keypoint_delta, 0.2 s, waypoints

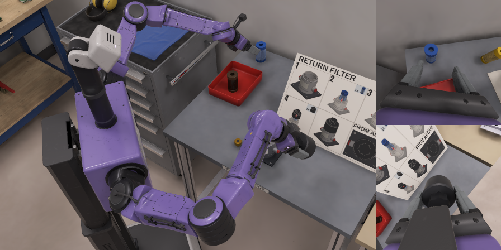R 231 1054 795, 57 79 22, 18 15 -97, 76. L 141 1135 1394, 59 72 36, 51 0 -86, 72. Base. Camera 1269, -9 75 65, 99 11 0

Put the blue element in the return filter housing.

R500498500499503492496500511 L537512547504495511498494507 B500500500
